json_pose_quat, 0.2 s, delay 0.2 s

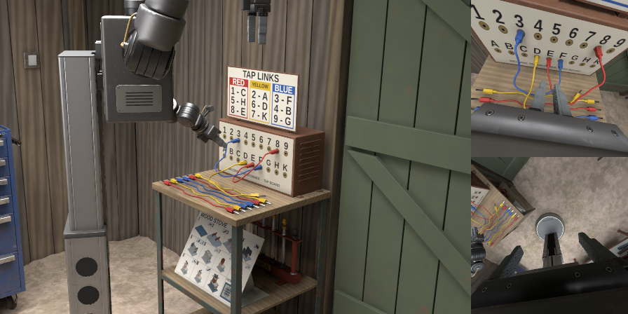R 379 -77 1444, 0 0 -100, 0 -100 0, 110. L 393 505 999, 69 30 -65, 40 -92 0, 15. Base. Camera 1 -1576 1510, 20 94 -26, 98 -21 2
{"right": {"position": [0.379, -0.077, 1.444], "rotation": [0.000, 1.000, 0.000, -0.001], "gripper": 0.110}, "left": {"position": [0.393, 0.505, 0.999], "rotation": [0.086, -0.889, -0.187, -0.408], "gripper": 0.015}, "base": [0.000, 0.000, 0.000]}

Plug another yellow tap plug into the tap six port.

{"right": {"position": [0.379, -0.078, 1.444]}, "left": {"position": [0.410, 0.419, 0.959], "rotation": [0.038, -0.904, -0.079, -0.419], "gripper": 0.010}, "base": [0.000, 0.000, -0.001]}
